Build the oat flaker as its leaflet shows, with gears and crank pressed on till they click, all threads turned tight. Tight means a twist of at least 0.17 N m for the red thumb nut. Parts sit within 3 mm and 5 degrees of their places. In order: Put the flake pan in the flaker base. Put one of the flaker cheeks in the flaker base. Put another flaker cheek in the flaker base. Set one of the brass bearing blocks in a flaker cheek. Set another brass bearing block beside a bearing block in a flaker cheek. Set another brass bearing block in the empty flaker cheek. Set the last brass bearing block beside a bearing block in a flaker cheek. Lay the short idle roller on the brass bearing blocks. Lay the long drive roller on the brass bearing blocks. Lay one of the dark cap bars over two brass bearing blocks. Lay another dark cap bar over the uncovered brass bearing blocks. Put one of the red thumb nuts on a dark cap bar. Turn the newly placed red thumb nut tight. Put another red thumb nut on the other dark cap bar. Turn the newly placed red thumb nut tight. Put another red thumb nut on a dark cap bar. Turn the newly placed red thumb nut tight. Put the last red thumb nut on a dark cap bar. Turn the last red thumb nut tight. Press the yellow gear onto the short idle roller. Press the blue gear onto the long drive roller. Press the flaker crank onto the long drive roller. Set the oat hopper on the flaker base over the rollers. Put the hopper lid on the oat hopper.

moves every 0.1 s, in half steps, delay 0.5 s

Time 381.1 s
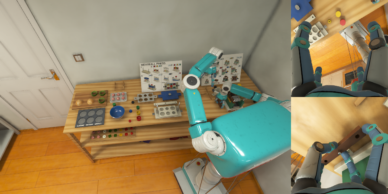C550 R659790477500600500599500511014t500486623i561500623m500514623r439500623e719736435 L601699459499600500594501533126t500573623i573500623m500427623r427500623e555659405

R554424501e559422507
R566444502e559444488
R579472503500502502500e560466472
R589498502
R591520502
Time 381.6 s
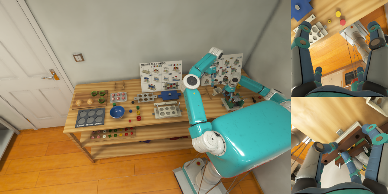C550 R669766477500600500599500511013t500487622i561500623m500513623r439500623e729726437 L601699459499600500594501533126t500573623i573500623m500427623r427500623e555659405

R583532502
R564536502
R544534500
R524528500t500511494m500483490
R508518499
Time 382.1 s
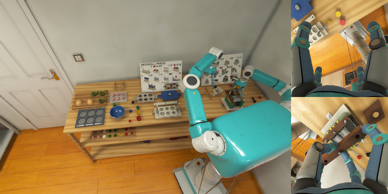C550 R688754478499600500599501510013t500487622i561500623m500513623r439500623e745711433 L601699458499600500594501533126t500573623i573500623m500427623r427500623e555659405

R500508498
hold
hold
hold
R500498498500500498500
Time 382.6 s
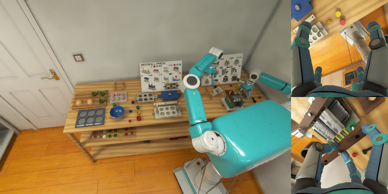C550 R703764478499600500600501510013t500487622i561500623m500513623r439500623e753711425 L601699458499600500594501533126t500573623i573500623m500427623r427500623e555659405

R500500498500500496500
R500504498499500494500
R502508498
R502508500500500498500
R502510498
R500514498
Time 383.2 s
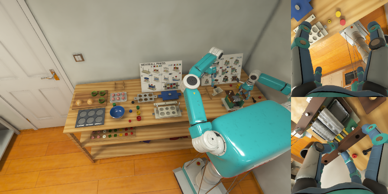C550 R703765478500600500600500510013t500487622i561500623m500513623r439500623e753712425 L601699458499600500594501533126t500573623i573500623m500427623r427500623e555659405

R500518498
R500524498
R502524498t500510495i474500500m500483491r526500500
R502518498
R502512498
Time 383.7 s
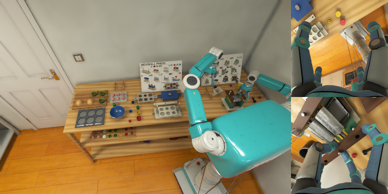C550 R703768478503600500599497510013t500487622i561500623m500513623r439500623e752713426 L601699458499600500594501533126t500573623i573500623m500427623r427500623e555659405

R502512498
R502512498
hold
hold
R502504500498500504500
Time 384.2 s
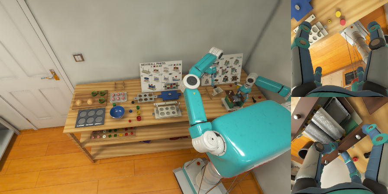C550 R703773478503600500599497510013t500487622i561500622m500513623r439500622e751715425 L601699458499600500594500533126t500573623i573500623m500427623r427500623e555659405

R500496502499498506500
hold
R500496500500500502500
hold
R504498498
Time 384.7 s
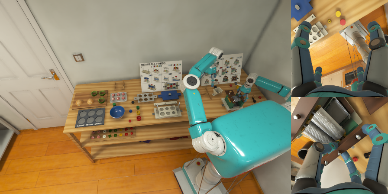C550 R703773478502600500599498510013t500487622i561500622m500513623r439500622e751716425 L601699458499600500594500533126t500573623i573500623m500427623r427500623e555659405

hold
R500500498
R500506496t500509495m500484491
R500512498
R500508498
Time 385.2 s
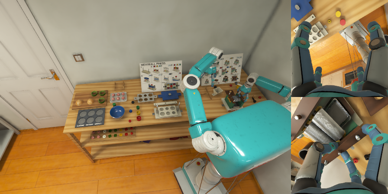C550 R703773479500600500599500511013t500487622i561500622m500513623r439500622e751716425 L601699458499600500594501533126t500573623i573500623m500427623r427500623e555659405

hold
hold
hold
Rt500499499i498500501m500498498r502500501
Rt500495499i497500502m500503500r503500502
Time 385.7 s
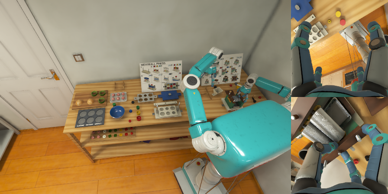C550 R703775478500600500599501511013t500487622i561500622m500513623r439500622e751716424 L601699458499600500594501533126t500573623i573500623m500427623r427500623e555659405

hold
Rt500495499i497500502m500504500r503500502
Rt500496501i497500502r503500502
Rt500498501m500504500
Ri498500502m500504500r502500502
hold
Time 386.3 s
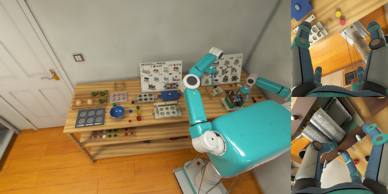C550 R703776478500600500599500511018t500484622i562500623m500515623r438500623e751717424 L601699458499600500594501533126t500573623i573500623m500427623r427500623e555659405

hold
Ri508500497r492500497
hold
Ri509500497r491500497
Rt500499501i506500499r494500499
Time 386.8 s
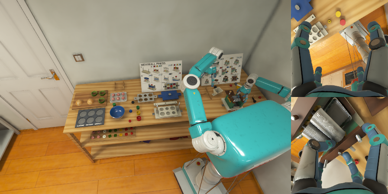C550 R703775478500600500599501511026t500480622i563500625m500520623r437500625e751717424 L601699458499600500594501533126t500573623i573500623m500427623r427500623e555659405

R500492500i502500500r498500500
R502484500
R502470498
R500460498i499500501r501500501
R502458498
R502464498
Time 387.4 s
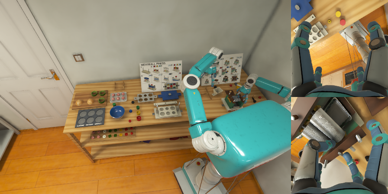C550 R703776478500600500599500511028t500480622i571500622m500521623r428500622e751717424 L601699458499600500594501533126t500573623i573500623m500427623r427500623e555659405

R500478498
R500490500t500499500
hold
hold
hold
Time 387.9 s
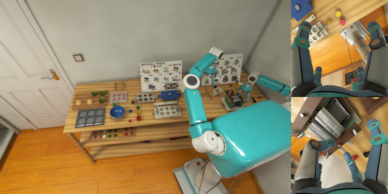C550 R703768478500600500599500511029t500479623i572500623m500521623r428500623e752713425 L601699458499600500594501533126t500573623i573500623m500427623r427500623e555659405

hold
hold
R500500498
hold
R502498498
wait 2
R504492498500496500500t500496500i492500500m500505500r508500500
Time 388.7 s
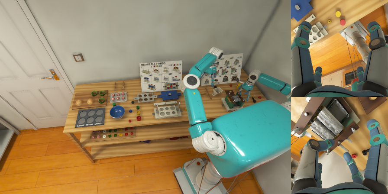C550 R703766478500600500599500511030t500478623i571500623m500521623r429500623e753712425 L601699458499600500594501533126t500573623i573500623m500427623r427500623e555659405

R510486497500490500500i488500500r512500500
R522484494500476500500t500497500m500504500
R535486491500462500500i490500499r510500499
R549488489500448502500i489500500r510500500
R559492486500438500500i489500500r511500500
R565496488500432500500i488500500r512500500
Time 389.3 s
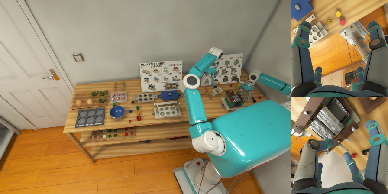C550 R704765478500600500599500513033t500476623i567500624m500523623r433500624e753712425 L601699458499600500594501533126t500573623i573500623m500427623r427500623e555659405

R565498488500430500500i488500500r511500500
R563502486500428500500i488500500r511500500
R559510486500428500500i488500500r512500500
R553522489498430500500i488500500r512500500
R549532491498430500500i488500500r512500500
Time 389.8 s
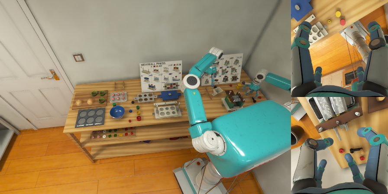C550 R716763476500600500584500555038t500474623i551500623m500525623r449500623e759705419 L601699458499600500594501533126t500573623i573500623m500427623r427500623e555659405

R545542492500428500500t500501500i497500500m500499500r504500500
R541548490500430500500t500509496i489500496m500487495r511500496
R537550490500434498500t500500499i496500500m500501500r504500500
R533550491500438498500t500504499i491500498m500493498r509500498
R526546494500452500500t500495502i500500501m500506502r501500501
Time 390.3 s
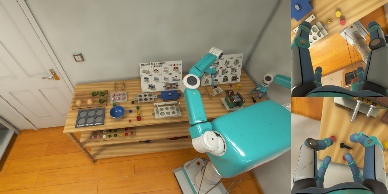C550 R732767473499600500532501595038t500474623i534500623m500525623r465500623e766697411 L601699458499600500594501533126t500573623i573500623m500427623r427500623e555659405

R518540496500468500500i500500501
R510528497500482500500
R504518498m500503501r499500501
hold
R500500498
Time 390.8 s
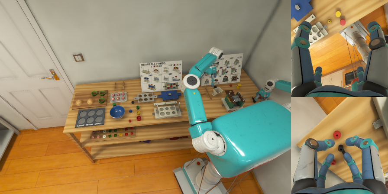C550 R742781471500600500472500596029t500478622i524500622m500520622r475500622e767700408 L601699458499600500594501533126t500573623i573500623m500427623r427500623e555659405

hold
hold
R500508498
R498520498
R498532498
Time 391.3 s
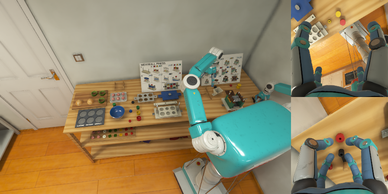C550 R744787471500600500461500592037t500475623i525500623m500525623r474500623e766704408 L601699458499600500594501533126t500573623i573500623m500427623r427500623e555659405

R500538500
R500538498
R500532498
R500522498
R500512498
hold
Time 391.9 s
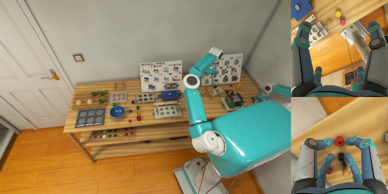C550 R744792471500600500461500592037t500475623i525500623m500525623r474500623e765707408 L601699458499600500594501533126t500573623i573500623m500427623r427500623e555659405

hold
hold
Rt500505500i495500500m500495500r505500500
hold
Rt500505500i495500500m500495500r505500500
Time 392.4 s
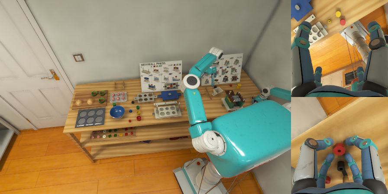C550 R744799471500600500461500592037t500475623i525500623m500525623r474500623e763713408 L601699458499600500594501533126t500573623i573500623m500427623r427500623e555659405

Rt500505500i494500500m500495500r505500500
Rt500505500i495500500m500495500r505500500
Rt500505500i494500500m500495500r505500500
Rt500505500i494500500m500495500r506500500
Rt500500499i494500500m500499500r503500500
Rt500506496i491500495m500490495r509500495
Rt500513493i482500489m500481489r518500489
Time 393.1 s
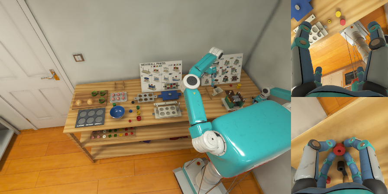C550 R744799471500600500461500592027t500480623i520500623m500520623r479500623e763713408 L601699458499600500594501533126t500573623i573500623m500427623r427500623e555659405

Rt500518490i476500483m500475484r525500484
Ri477500485m500476485
Rt500516491m500477486r523500486
hold
hold
